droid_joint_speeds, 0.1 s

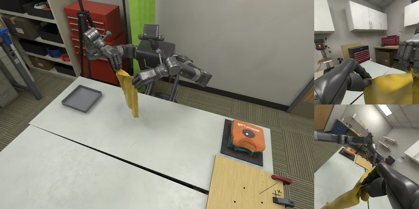R joints 127 30 -57 73 119 -82 -18, 542 -58 397, 8 34 -94, 21 91 34, 0, tips 12 38 125, 22 46 124, 2 48 126, -13 47 121, -28 49 109. L joints 125 39 -69 77 110 -55 23, 634 78 390, 7 -66 -75, -82 38 -42, 0, tips 15 -40 125, 22 -50 126, 7 -48 126, -13 -47 121, -28 -49 109. Torso joints 105. Base. Camera 1309 436 1026, -65 -22 -73, -34 94 2

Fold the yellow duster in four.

[0.00, 0.00, 0.00, 0.00, 0.00, 0.00, 0.00, 1.00, 0.000, 0.000, 0.000, 0.000, 0.000, 0.000, 0.000, 0.000, 0.000, 0.000, 0.000, 0.000, 0.000, 0.000, 0.000, 0.00, 0.00, 0.00, 0.00, 0.00, 0.00, 0.00, 1.00, 0.000, 0.000, 0.000, 0.000, 0.000, 0.000, 0.000, 0.000, 0.000, 0.000, 0.000, 0.000, 0.000, 0.000, 0.000, 0.000, 0.000, 0.000, 0.00]
